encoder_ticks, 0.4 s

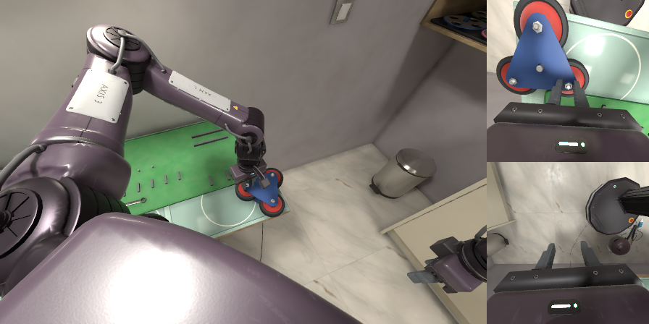R joints 120 69 -126 126 -77 3 89, 371 -290 974, 0 1 -100, -82 57 0, 50. L joints 99 41 -128 108 -58 -3 -150, 423 195 858, 0 0 -100, -82 57 0, 21. Torso joints 771. Base. Head 30 54. Camera 119 35 1472, 51 30 -81, 50 -87 0
3408,2838,610,3485,1173,2084,3059,50,3173,2511,596,3279,1391,2009,341,21,771,0,0,2048,2390,2663

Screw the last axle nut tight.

3408,2838,610,3485,1173,2084,3059,50,3114,2543,675,3271,1340,1982,799,21,771,0,0,2048,2389,2662
